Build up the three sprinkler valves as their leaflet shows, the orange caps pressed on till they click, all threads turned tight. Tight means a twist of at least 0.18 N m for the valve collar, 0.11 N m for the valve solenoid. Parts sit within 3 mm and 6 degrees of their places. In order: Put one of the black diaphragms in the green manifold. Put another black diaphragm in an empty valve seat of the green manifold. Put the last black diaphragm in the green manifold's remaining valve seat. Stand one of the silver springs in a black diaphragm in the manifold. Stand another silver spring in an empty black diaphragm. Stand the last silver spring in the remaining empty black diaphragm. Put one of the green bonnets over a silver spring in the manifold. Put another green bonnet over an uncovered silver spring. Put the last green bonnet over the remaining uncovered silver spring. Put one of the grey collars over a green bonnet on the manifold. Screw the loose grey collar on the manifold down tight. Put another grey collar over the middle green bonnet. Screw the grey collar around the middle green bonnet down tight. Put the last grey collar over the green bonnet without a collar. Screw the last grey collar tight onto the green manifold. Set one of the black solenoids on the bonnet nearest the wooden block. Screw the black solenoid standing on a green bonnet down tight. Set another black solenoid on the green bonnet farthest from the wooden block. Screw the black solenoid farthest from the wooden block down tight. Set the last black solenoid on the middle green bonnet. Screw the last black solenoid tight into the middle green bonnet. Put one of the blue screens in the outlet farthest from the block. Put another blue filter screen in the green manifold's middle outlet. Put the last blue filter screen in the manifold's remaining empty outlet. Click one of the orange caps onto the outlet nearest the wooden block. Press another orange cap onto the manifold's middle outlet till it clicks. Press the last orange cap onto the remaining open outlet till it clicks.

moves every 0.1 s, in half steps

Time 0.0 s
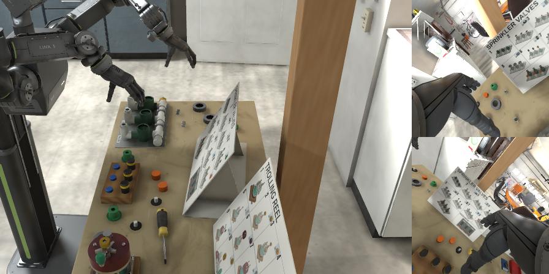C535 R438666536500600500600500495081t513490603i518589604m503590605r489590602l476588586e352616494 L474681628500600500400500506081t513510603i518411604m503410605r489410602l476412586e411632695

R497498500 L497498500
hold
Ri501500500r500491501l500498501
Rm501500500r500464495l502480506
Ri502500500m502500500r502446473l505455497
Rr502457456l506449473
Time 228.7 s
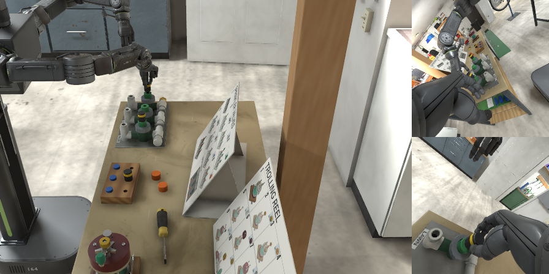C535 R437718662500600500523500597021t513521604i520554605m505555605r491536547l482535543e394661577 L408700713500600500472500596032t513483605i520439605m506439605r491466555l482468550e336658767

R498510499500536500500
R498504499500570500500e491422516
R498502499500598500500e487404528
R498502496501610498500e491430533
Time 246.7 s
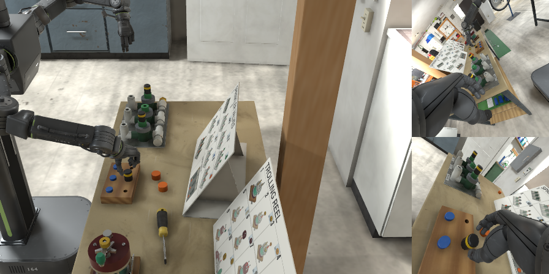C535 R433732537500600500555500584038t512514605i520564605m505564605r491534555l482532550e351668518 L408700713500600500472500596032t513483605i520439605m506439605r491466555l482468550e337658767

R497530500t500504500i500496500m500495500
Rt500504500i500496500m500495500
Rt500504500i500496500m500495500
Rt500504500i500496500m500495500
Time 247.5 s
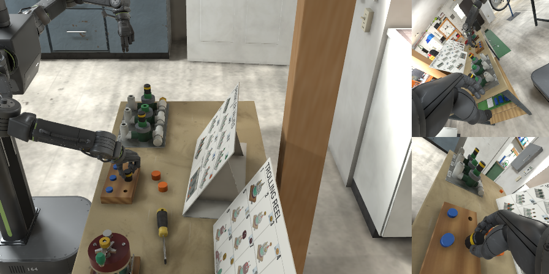C535 R433735537500600500555500584023t512521605i520557605m506557605r491534555l482532550e351670519 L408700713500600500472500596032t513483605i520439605m506439605r491466555l482468550e337658767

Rt502515496i499493498m499491497r500500498l501500498
Rt501512497i499494498m500493498l501500498
Ri499493498m500493498r500500498l500500498
Rr500500498l501500498
R499498502i499494499r500500498
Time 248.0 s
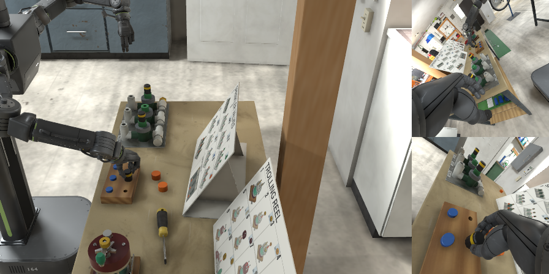C535 R433736537500600500555500584021t513522604i520556605m505556605r491534552l483533547e351670519 L408700713500600500472500596032t513483605i520439605m506439605r491466555l482468550e337658767

R498500503r500500498l500500498
hold
Rt501512497r500500498l500500498
hold
Rr500501498l500501499
Rt501513496i499494498r500501498l500501499
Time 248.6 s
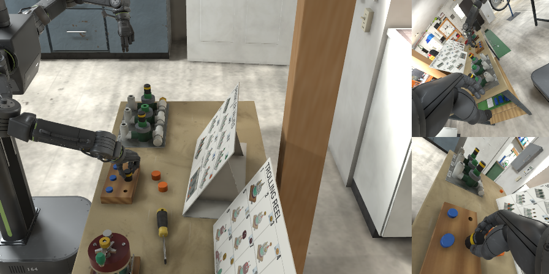C535 R433736537500600500555500584021t512522604i520556605m505556605r492534549l482533544e351670519 L408700713500600500472500596032t513483605i520439605m506439605r491466555l482468550e337658767

Rt501515496i499493498m500492497
R499492502500498500500t502518495i499492498m499491497r500501499l500501499
R499480502
R500456507500498500500r500501499
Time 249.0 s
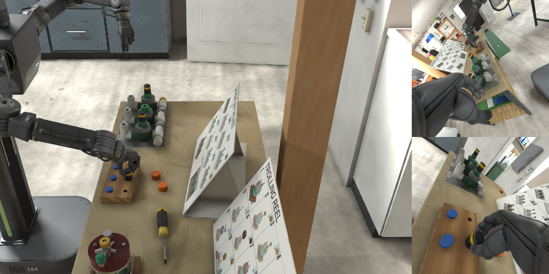C535 R433734537500600500554500584021t513523604i520556605m504556605r492535547l482535543e351669519 L408700713500600500472500596032t513483605i520439605m506439605r491466555l482468550e337658767

R499426519500496500500l500501500
R499406542e497468498 Le503502500
R501402570500494500500t500511497i499494498m501494498e502466501
R503410594500494500500t500512496i499493498m501493497e512464507
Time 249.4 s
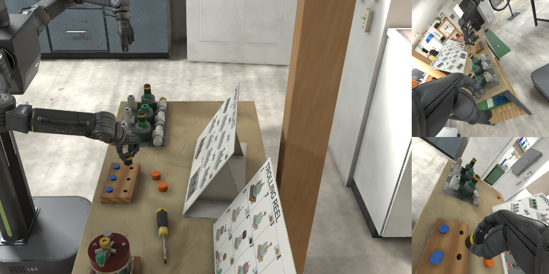C535 R433721544500600500552500585021t513522604i520556605m505556605r492536547l481535543e350665518 L408700713500600500472500596032t513483605i520439605m506439605r491466555l482468550e337659767

R504422612502494501500t501514496i499492498m500492497
R503434624502494501500t501517495
R503446628500494500500i499492498m500491497
R502454633500494500500
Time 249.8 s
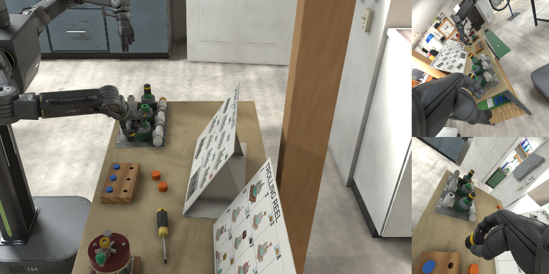C535 R434710564500600500549500587021t512522604i520556605m505555605r492536547l481535543e354661520 L408700713500600500472500596032t513483605i520439605m506439605r491466555l482468550e337659767

R502462636500494500500t502517495
R503470638502494501500e556472539
R504476640503494500500e560472544
R503482641503494500500e564472552
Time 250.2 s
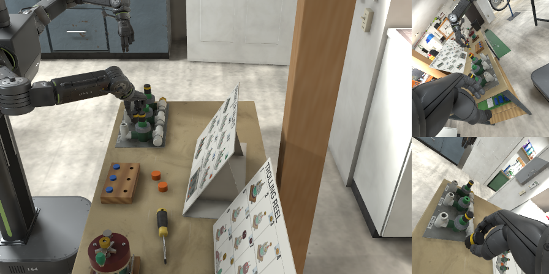C535 R435706586500600500547500588021t512522604i520556605m506555605r492536547l481535543e362657525 L408700713500600500472500596032t513483605i520439605m506439605r491466555l482468550e337659767

R502488640501494498500e566476558
R502494640500494500500e567480564
R504498640501494498500e568480572
R504508640501494498500e570482581
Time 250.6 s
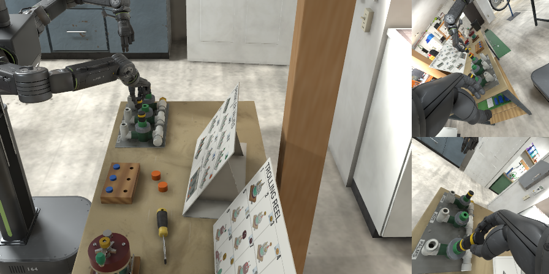C535 R436705608499600500544501590021t512522604i520556605m506555605r492536547l481535543e372653535 L408700713500600500472500596032t513483605i520439605m506439605r491466555l482468550e337659767

R503518638501494498500
R503532631501494498500
R502546618501494498500
R501554593501494498500
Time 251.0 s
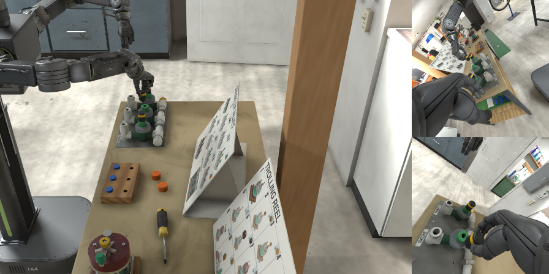C535 R437710629500600499540501591021t512522604i520556605m506555605r492536547l481535543e382652548 L408700713500600500472500596032t513483605i520439605m506439605r491466555l482468550e337659767

R500552557e532518551
R499540529
R498524509
hold
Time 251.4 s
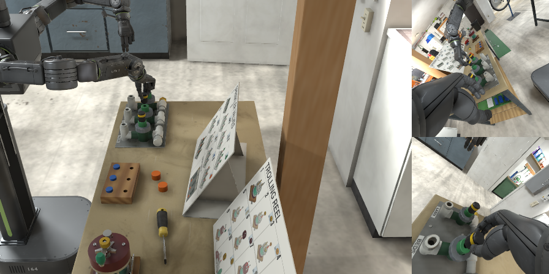C535 R437716634500600500539500592021t512522604i520556605m506555605r492536547l481535543e386654555 L408700713500600500472500596032t513483605i520439605m506439605r491466555l482468550e336659767

hold
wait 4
R498498496
hold
hold
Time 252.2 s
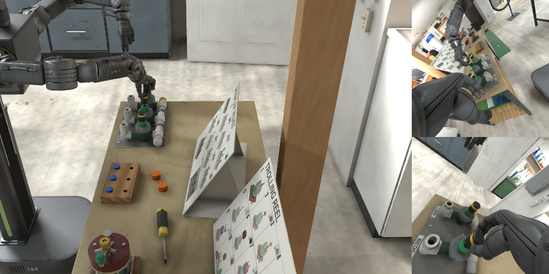C535 R437717634500600500539500592021t512522604i520556605m506555605r492536547l481535543e386654555 L408700713500600500472500596032t513483605i520439605m506439605r491466555l482468550e336659767

R497498498
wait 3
R500500497
R501504496
R501510496t503517495m499491496
R500512497
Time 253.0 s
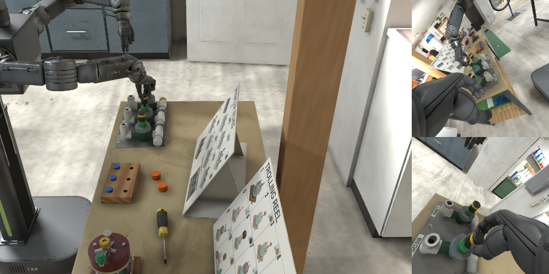C535 R437718634500600500539500592021t513522604i520556605m506555605r492536547l481535543e386655555 L408700713500600500472500596032t513483605i520439605m506439605r491466555l482468550e337659767

R498514499
R498512499500518500500
R497506498500550500500t501515496i499493498m500493497
R497502498499580502500t501514496i499494498m500494498e496438522
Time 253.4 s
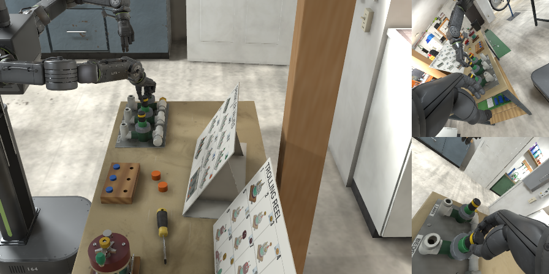C535 R437719634500600500547500588021t514522604i520556605m505555605r492536547l481535543e386653555 L408700713501600500472500596032t513483605i520439605m506439605r491466555l482468550e337659767

R497502498499604502500e500462520
R497502498500618500500t501515496i499493498m499493498
R500502497502632497500t502516495i499492498m499492497
R498498496500492500500t502517495m500491497
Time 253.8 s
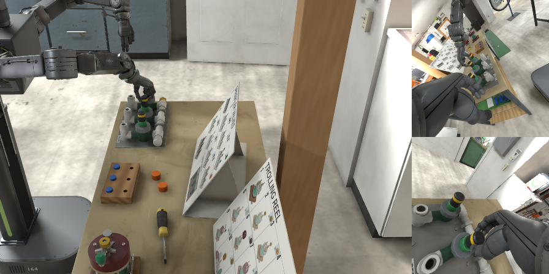C535 R437720634498600499589503546021t513522604i521556605m504555605r492536547l481535543e387648559 L408700713500600500472500596032t513483605i520439605m506439605r491466555l482468550e337659767

hold
R500498497
hold
hold
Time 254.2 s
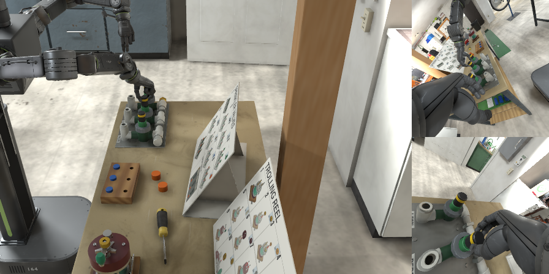C535 R437719634498600498578503562021t514523604i521556605m505555605r492536547l481535543e386648558 L408700713500600500472500596032t513483605i520439605m506439605r491466555l482468550e337659767

hold
R497500498500502500500
R497500498500530500500
R497500498498566499500
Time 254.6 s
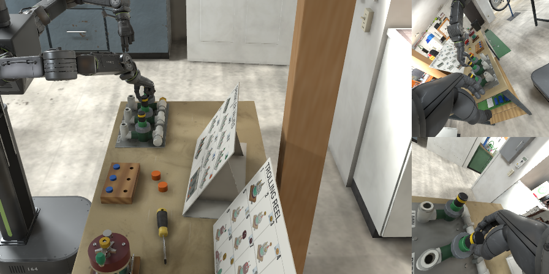C535 R437719634498600498580503561021t513523604i521556605m505555605r492536547l481535543e386648558 L408700713500600500472500596032t513483605i520439605m506439605r491466555l482468550e337659767

R497500498498602499500e517486552
R497500498498622496500
R498500496498602496500
R498500496498564496500
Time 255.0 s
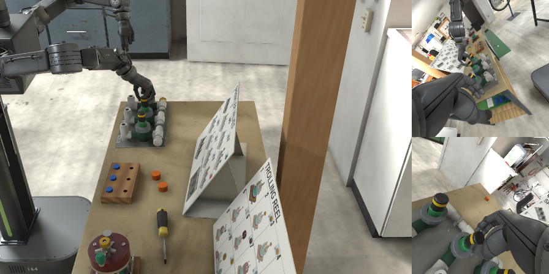C535 R437720634497600499600503509021t513523604i521556605m505555605r492536547l481535543e389646566 L408700713500600500472500596032t513483605i520439605m506439605r491466555l482468550e337659767

hold
R498500496498512499500
hold
hold
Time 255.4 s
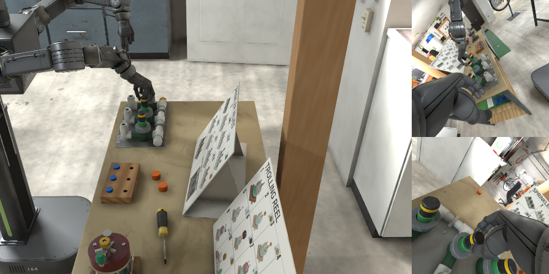C535 R437720634498600498600502495021t513522604i521556605m505555605r492536547l481535543e390646569 L408700713500600500472500596032t513483605i520439605m506439605r491466555l482468550e337659767

hold
R498498496500498500500t501514496i498493498m499492497
R498498496500494500500t500506499i499497499m500497499
Rt500499500i500501500m500501500
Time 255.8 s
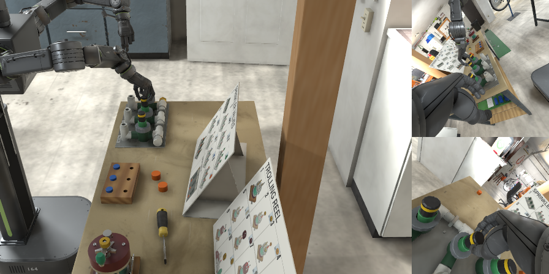C535 R437719634498600498600502497022t513522604i521556605m505555605r492536547l481535543e390646568 L408700713500600500472500596032t513483605i520439605m506439605r491466555l482468550e337659767

Rt500499500
Rt500499500i500502500m500502500
R498498499502494501500t499498500i500502500m500502500
R498498499502462501500t499496500i500504500m500505500e492498477
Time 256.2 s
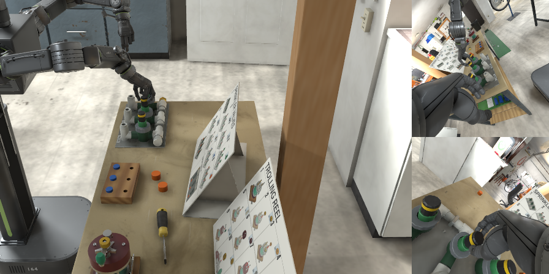C535 R437719633498600498600502499027t513519605i521559605m505558605r492536547l481535543e389646568 L408700713500600500472500596032t513483605i520439605m506439605r491466555l482468550e337659767

R498498499502426501500t499490500i500510500m500510500r500498502l500500502
R497498498502396501500t499487500i499513500m500514500r500498505l501498504
R496498495503384502500r500499504l501498505e481512441
R498498496506378502500r500500503l500499503
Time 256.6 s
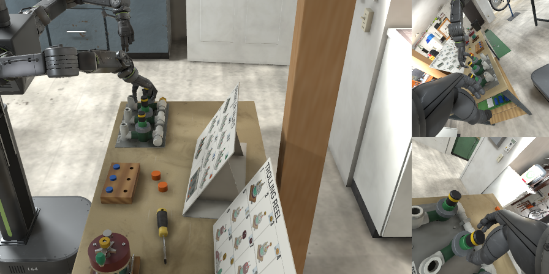C535 R436720633496600497586505551052t512507605i520572605m505572605r492534551l482533547e387647560 L408700713501600500472500596032t513483605i520439605m506439605r491466555l482468550e337659767

R504496501507384500500r500500502l500500502
R522492514507414498500
R534492525r500500502l500500501
R520494530504478498500l500500501
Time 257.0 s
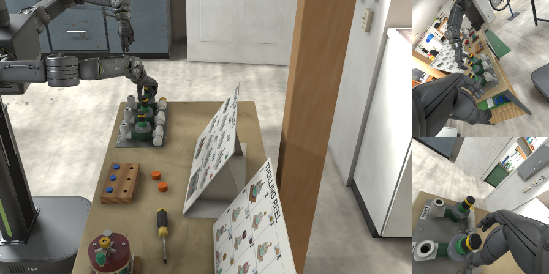C535 R440719636498600498555503583054t512506604i520572605m505573605r492534553l482534548e387653557 L408700713500600500472500596032t513483605i520439605m506439605r491466555l482468550e337659767

R495496531r500500502
R482498531e508492523
R481498536t502503500l501499501
R497500538t504506500r500500501
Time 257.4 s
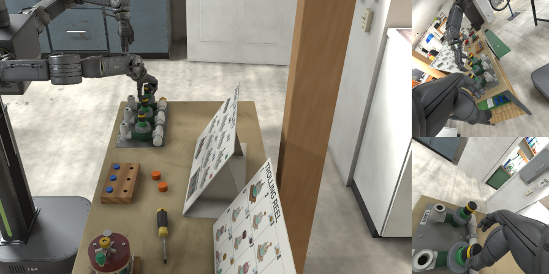C535 R438719640498600498554503584060t511500604i520572605m505573605r492534555l482533550e389653561 L408700713501600500472500596032t513483605i520439605m506439605r491466555l482468550e337659767

R513500537t504508500
R528500526t501510500
R535500510t497510500
R535500489t495509500
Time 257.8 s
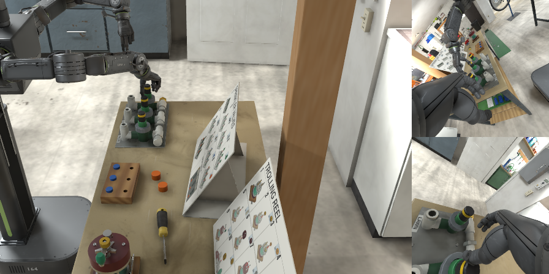C535 R442719645498600498554503584051t519509604i520572605m505573605r492534556l482533550e391654566 L408700714501600500472500596032t513483605i520439605m506439605r491466555l482468550e337659767

R528500471t492506500
R511500461t491500500
R494500458t493496500
R476500465t495492501
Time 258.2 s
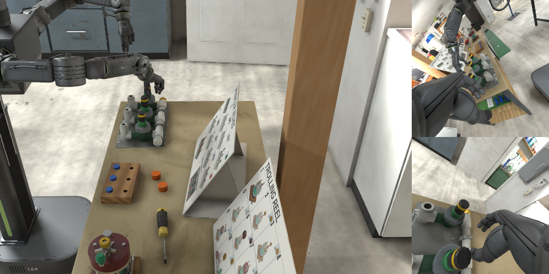C535 R445719640498600498554502584043t509517604i520572605m505573605r492534556l482533550e390656563 L408700713500600500472500596032t513483605i520439605m506439605r491466555l482468550e337659767

R465500477t499489501e489488475
R460500493t502488501e492482487
R462500512t506489500
R470500528t510493500
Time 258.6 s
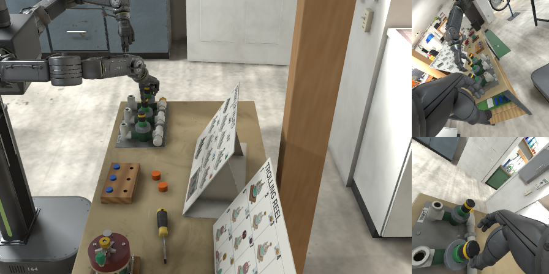C535 R440719639498600498554502584058t504502604i520572605m505573605r492534556l482533550e388654560 L408700713500600500472500596032t513483605i520439605m506439605r491466555l482468550e336659767

R486500537t511498501
R504500538t510502501
R522500531t507506501
R531500515t503509500
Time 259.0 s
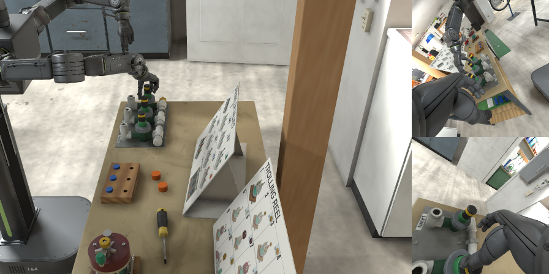C535 R440720644498600498554503584063t519497604i520572605m505573605r492534556l482533550e390654564 L408700713501600500472500596032t513483605i520439605m506439605r491466555l482468550e337659767

R535500496t499511500
R529500477t496510500
R520500463t494506501
R504502458t492501501
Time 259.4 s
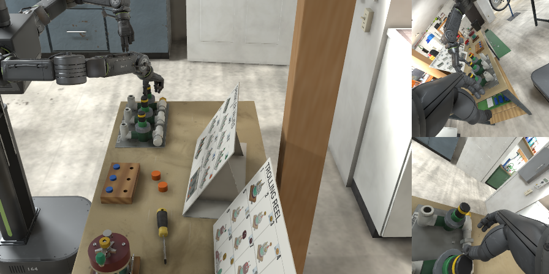C535 R445719643498600498554503584044t524516604i520572605m505573605r492534556l482533550e391656565 L408700714500600500472500596032t513483605i520439605m506439605r491466555l482468550e337659767

R488502459t490495501
R472504467t488488501e488490472
R461504482t486481501e490484480
R458504496t490474501
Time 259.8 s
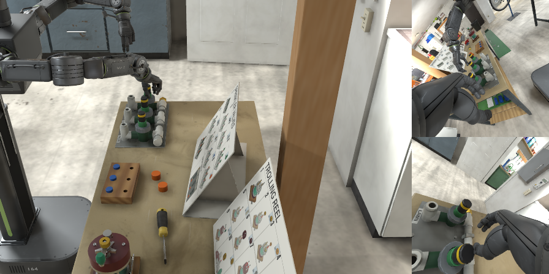C535 R442719639499600498554502584033t505527602i520572605m505573605r492534556l482533550e389654561 L409700713500600500472500596032t513483605i520439605m506439605r491466555l482468550e337659767

R461506513t496469500
R474504525t506468500
R490502535t514478499
R511500533t514491500
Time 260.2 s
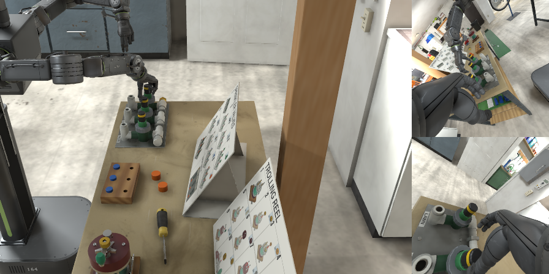C535 R439720642498600498554502584070t505490601i520572605m505573605r492534556l482533550e389653562 L408700713501600500472500596032t513483605i520439605m506439605r491466555l482468550e336659767

R528502523t512500501
R535502503t509507502
R537500487t504513502
R528502471t498516502
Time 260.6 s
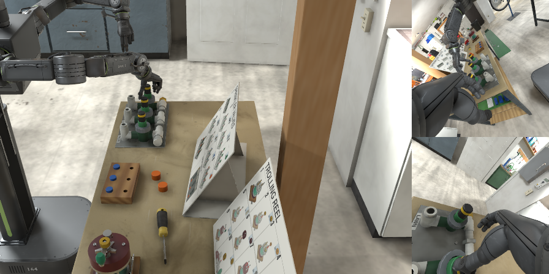C535 R443720644497600498554503584068t529492601i520572605m505573605r492534556l482533550e391656566 L408700713501600500472500596032t513483605i520439605m506439605r491466555l482468550e337659767

R517502460t489516502
R499502454t483512502
R483502455t478509502e484490461
R471504469t474505502
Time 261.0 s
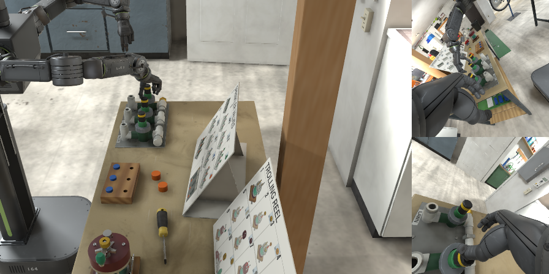C535 R442719639498600498555503584050t534510602i520572605m505573605r492534556l482533550e390656562 L408700714501600500472500596032t513483605i520439605m506439605r491466555l482468550e337659767

R465504487t472501501
R468504509t472500500
R479504532t480504499
R496502546t487505498
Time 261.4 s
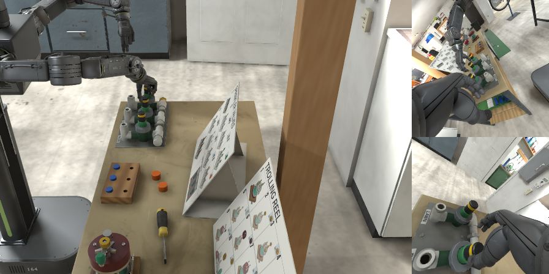C535 R438720640498600498554503584057t506503603i520572605m505573605r492534556l482533550e389653560 L408700712500600500472500596032t513483605i520439605m506439605r491466555l482468550e337659767

R513500547t492506499
R531500535t496509499
R549502518t495512499
R553502489t493512499
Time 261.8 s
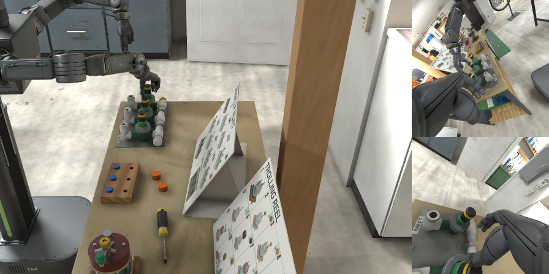C535 R442720646498600498554503584050t509509604i520572605m505573605r492534556l482533550e391655567 L408700714501600500472500596032t513483605i520439605m506439605r491466555l482468550e337659767

R544502463e500518493
R515498449t502499501e491506471
R491496448t507495501e487496463
R468496462t507494501
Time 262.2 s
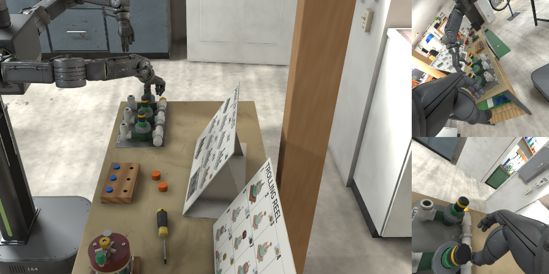C535 R445720639498600499554502584051t509509604i520572605m505573605r492534556l482533550e390657564 L408700713501600500472500596032t513483605i520439605m506439605r491466555l482468550e337659767

R458498476
R451498496t504496500
R450498508t506497500
R462500492t507499501
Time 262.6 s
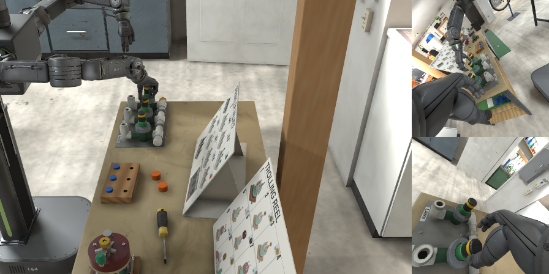C535 R438720638498600498554502584055t512505604i520572605m505573605r492534556l482533550e388654559 L408700713500600500472500596032t513483605i520439605m506439605r491466555l482468550e336659767

R477504471t505501501
R489506465t500501500
hold
Rt498501500
